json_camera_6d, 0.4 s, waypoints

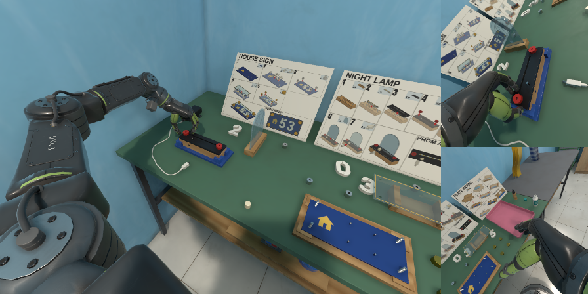R 473 200 75, -6 -1 100, 95 31 6, 96, tips 15 -12 123, 21 106 124, 4 106 125, -13 107 122, -28 104 102. L -140 -65 768, 1 75 67, -98 14 -14, 37, tips 15 -21 124, 24 -73 125, 6 -74 125, -9 -40 64, -21 -39 57. Base. Head 39 41. Camera 1306, 0 -75 -66
{"right": {"position": [0.473, 0.200, 0.075], "rotation": [0.315, -0.949, 0.007, 0.947, 0.315, 0.057], "gripper": 0.096, "thumb": [0.015, -0.012, 0.123], "index": [0.021, 0.106, 0.124], "middle": [0.004, 0.106, 0.125], "ring": [-0.013, 0.107, 0.122], "little": [-0.028, 0.104, 0.102]}, "left": {"position": [-0.140, -0.065, 0.768], "rotation": [0.198, 0.651, -0.733, -0.980, 0.136, -0.144], "gripper": 0.037, "thumb": [0.015, -0.021, 0.124], "index": [0.024, -0.073, 0.125], "middle": [0.006, -0.074, 0.125], "ring": [-0.009, -0.040, 0.064], "little": [-0.021, -0.039, 0.057]}, "base": [0.000, 0.000, 0.000], "head": [0.678, 0.721]}

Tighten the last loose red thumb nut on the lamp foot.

{"right": {"position": [0.473, 0.200, 0.075], "rotation": [0.315, -0.949, 0.008, 0.947, 0.315, 0.057], "gripper": 0.096, "thumb": [0.015, -0.012, 0.123], "index": [0.021, 0.106, 0.124], "middle": [0.004, 0.106, 0.125], "ring": [-0.013, 0.107, 0.122], "little": [-0.028, 0.104, 0.102]}, "left": {"position": [-0.140, -0.065, 0.769], "rotation": [0.516, 0.571, -0.639, -0.857, 0.337, -0.391], "gripper": 0.035, "thumb": [0.015, -0.021, 0.124], "index": [0.024, -0.072, 0.125], "middle": [0.006, -0.072, 0.125], "ring": [-0.010, -0.040, 0.065], "little": [-0.021, -0.039, 0.059]}, "base": [0.000, 0.000, 0.000], "head": [0.677, 0.721]}
